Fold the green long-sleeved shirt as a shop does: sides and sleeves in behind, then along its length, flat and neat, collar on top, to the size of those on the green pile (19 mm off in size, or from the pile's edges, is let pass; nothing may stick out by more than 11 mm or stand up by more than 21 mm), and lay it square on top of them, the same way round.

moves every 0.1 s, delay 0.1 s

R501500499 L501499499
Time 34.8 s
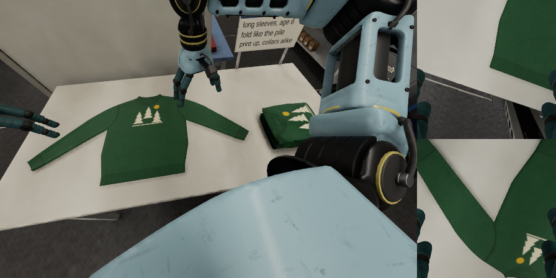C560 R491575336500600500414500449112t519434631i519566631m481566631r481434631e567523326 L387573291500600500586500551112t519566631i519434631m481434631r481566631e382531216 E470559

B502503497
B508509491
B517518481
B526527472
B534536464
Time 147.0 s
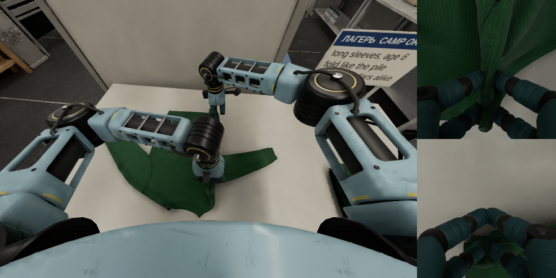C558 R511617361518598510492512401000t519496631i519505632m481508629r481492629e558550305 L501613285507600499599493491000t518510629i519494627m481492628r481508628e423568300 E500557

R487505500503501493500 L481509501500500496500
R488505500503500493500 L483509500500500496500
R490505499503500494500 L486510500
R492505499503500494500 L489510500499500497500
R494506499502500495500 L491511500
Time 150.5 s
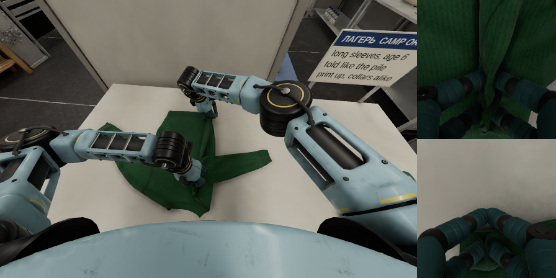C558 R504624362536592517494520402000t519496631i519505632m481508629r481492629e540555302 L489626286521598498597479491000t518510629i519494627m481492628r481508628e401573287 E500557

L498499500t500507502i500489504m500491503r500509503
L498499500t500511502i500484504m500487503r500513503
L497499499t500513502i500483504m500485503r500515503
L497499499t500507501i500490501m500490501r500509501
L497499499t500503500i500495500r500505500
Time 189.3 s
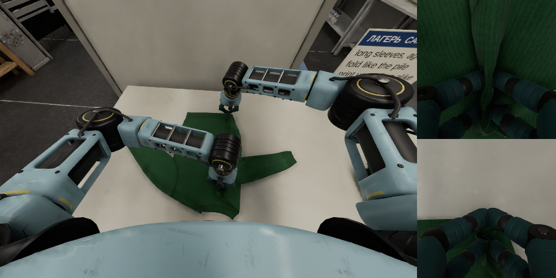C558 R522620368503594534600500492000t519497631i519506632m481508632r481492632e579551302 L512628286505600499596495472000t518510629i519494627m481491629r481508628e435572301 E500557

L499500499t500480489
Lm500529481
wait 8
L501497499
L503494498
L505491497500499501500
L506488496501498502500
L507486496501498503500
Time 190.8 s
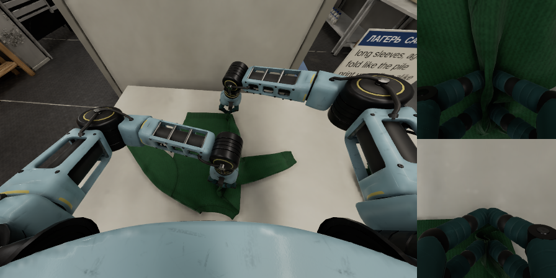C558 R522620368503594534600500492000t519497631i519506632m481508632r481492632e579551302 L513626286504600499596496473000t518510629i519494627m481491629r481508628e436571301 E500557

L508486496501498503500
L508487496500498503500
L506489497
hold
L501496498500500501500
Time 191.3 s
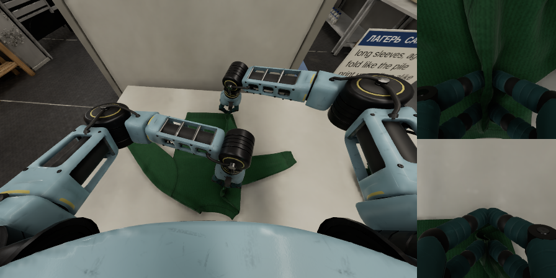C558 R522620368503594534600500492000t519497631i519506632m481508632r481492632e579551302 L516621285501600500597499475000t518510629i519494627m481491629r481508628e441570302 E500557

hold
L500499499
hold
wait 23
R502498499 L502496499500499500500
R504496499 L504492498500498500500
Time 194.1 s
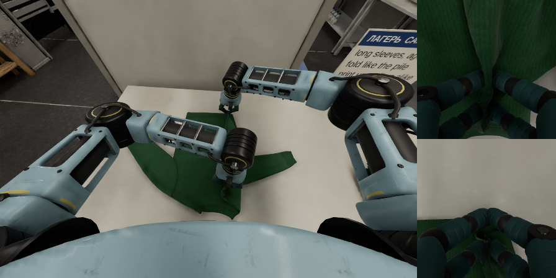C558 R522620368503594534600500492000t519497631i519506632m481508632r481492632e579551302 L516621285500600500597500475000t518510629i519494627m481492629r481508629e442569302 E500557

R507494500 L507487497500497500500
R510492500 L509483496500497500500
R512492501 L511481496500497500500
R513492501 L513480496500496500500
R514492501 L514481496500495500500
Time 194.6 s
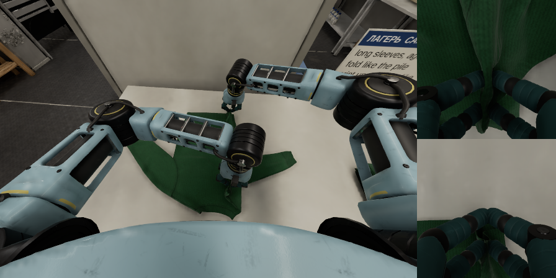C558 R526618369503594534600500492000t519497631i519506632m481508632r481492632e581550302 L519615284500600500598500479000t518510629i519494627m481492629r481508629e445567302 E500557

R514493500 L514482495500495500500
R514494500 L515485495501496500500
R513495500 L514489496501496500500
R513497501 L514493495500496500500
R512499501 L514496496500496499500
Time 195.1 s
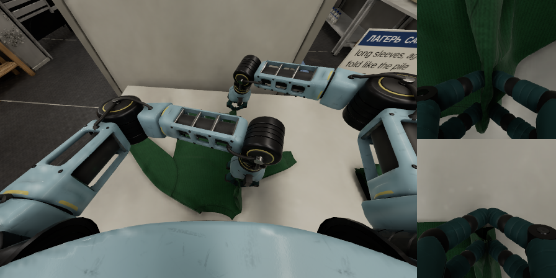C558 R531615369503594534600500492000t519497631i519506632m481508632r481492632e585549300 L525610283500600500599500485000t518510629i519494627m481492629r481508629e452565302 E500557

R512501501 L515498496500496499500
R512502501 L516499496500496499500e514494498
R511503501 L515500496500496500500e515491498
R510503500 L514500496500496500500e515489498
R509503500 L512500497
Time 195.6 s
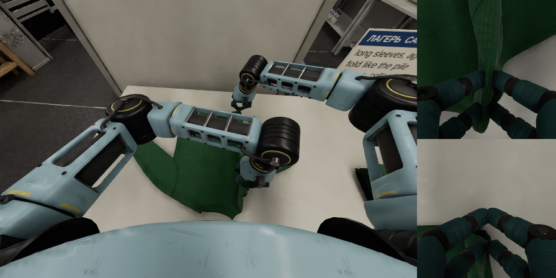C558 R536616370502594534600500492000t519497631i519506632m481508632r481492632e588550299 L531609281500600500600500490000t518510629i519494627m481492629r481508629e457563301 E500557

R507502500 L509499497
L506499498501498499500
R502501499
R500500499
L499500499500500500500
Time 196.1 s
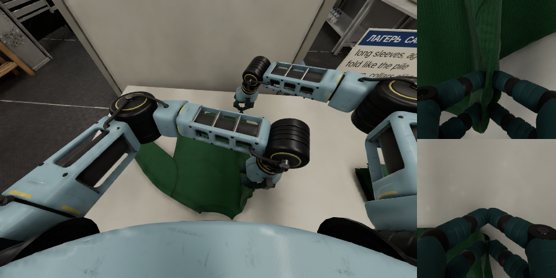C558 R538617371503594534600500492000t519497631i519506632m481508632r481492632e589550298 L534609281500600500600500493000t518510629i519494627m481492629r481508629e461561301 E500557

hold
hold
hold
hold
hold
R498499499
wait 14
R497499499500500498500 L497499499
R494499499500501495500 L493500499500500499500
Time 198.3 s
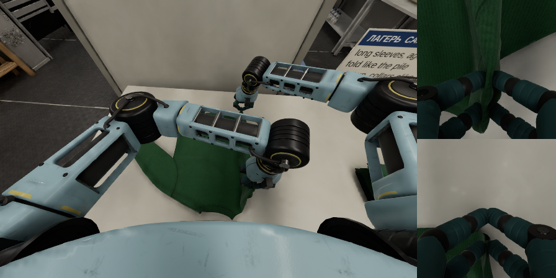C558 R538617371503594534600500492000t519497631i519506632m481508632r481492632e589550298 L534609281500600500600500493000t518510629i519494627m481492629r481508629e461561301 E500557

R490500500500501492500 L488501500
R487500500500502490500 L485502500500500498500
R485500501501502488500 L482503500500500498500
R485500501501502487500 L481504500500500497500
R485501500501502486500 L480505500500500497500
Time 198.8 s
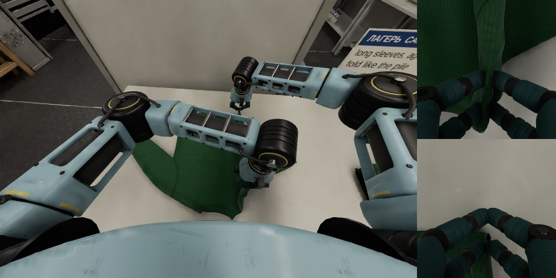C558 R535617371514593534599489491000t519497631i519506632m481508632r481493632e583549301 L530610281502600500600498492000t518510629i519494627m481492629r481508629e457562302 E500557

R485502500500502486500 L481506501499500497500
R486502500500503486500 L481506501499500497500
R487503500500503487500 L482507500499500497500
R488503500501502487500 L482509500500500497500
R488504499501502487500 L483510500500500497500
